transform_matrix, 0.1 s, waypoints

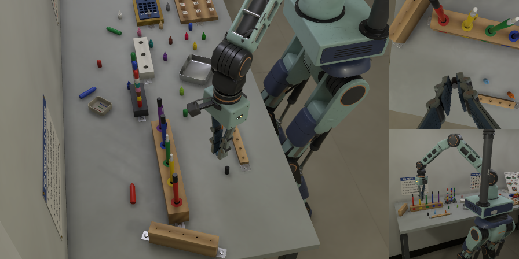R 449 391 951, 6 3 -100, 42 -91 0, 13. Base. Camera 696 1126 1921, -16 -63 -76, -97 24 0
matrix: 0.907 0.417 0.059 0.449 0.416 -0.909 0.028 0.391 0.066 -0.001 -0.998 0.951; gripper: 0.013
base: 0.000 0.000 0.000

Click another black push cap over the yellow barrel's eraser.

matrix: 0.906 0.416 0.077 0.518 0.415 -0.910 0.029 0.385 0.082 0.006 -0.997 0.984; gripper: 0.000
